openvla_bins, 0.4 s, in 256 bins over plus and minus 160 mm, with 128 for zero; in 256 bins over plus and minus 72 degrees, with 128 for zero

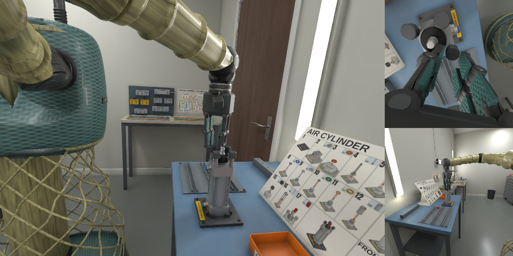R 69 41 537, -6 97 22, -89 -15 43, 26. Base. Camera 376, 6 -97 -22

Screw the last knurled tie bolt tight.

125 128 129 129 111 124 59 128 128 128
